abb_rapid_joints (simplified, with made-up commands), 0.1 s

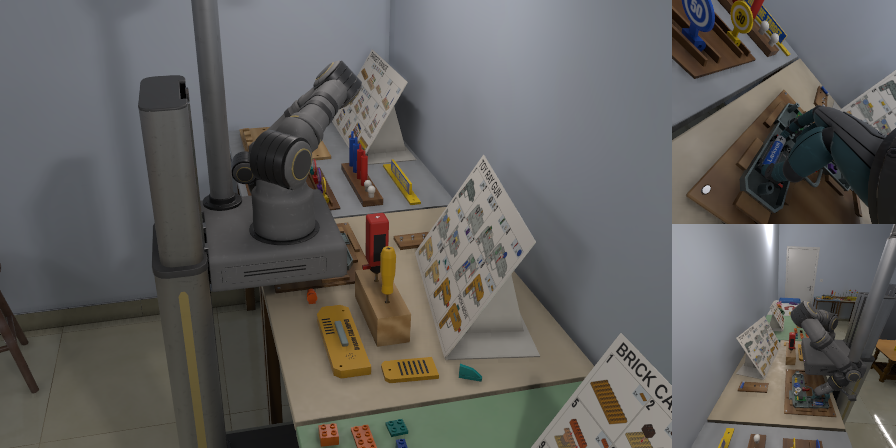R joints -44 66 53 131 78 -85 -8, 113 286 34, 2 1 -100, 100 0 2, 29, tips 12 11 105, 13 67 106, 6 38 53. Torso joints 583. Base. Camera -110 -1344 901, 18 87 -46, 98 -21 -1
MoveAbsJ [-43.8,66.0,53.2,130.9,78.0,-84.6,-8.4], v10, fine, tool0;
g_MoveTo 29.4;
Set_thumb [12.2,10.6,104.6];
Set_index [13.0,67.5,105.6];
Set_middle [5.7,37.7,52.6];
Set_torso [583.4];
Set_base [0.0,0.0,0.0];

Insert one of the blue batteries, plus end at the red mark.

MoveAbsJ [-43.8,66.1,53.1,130.8,78.0,-84.4,-8.4], v10, fine, tool0;
g_MoveTo 15.5;
Set_thumb [12.2,11.6,104.6];
Set_index [13.0,67.5,106.6];
Set_middle [5.7,37.7,52.5];
Set_base [0.1,0.0,0.0];
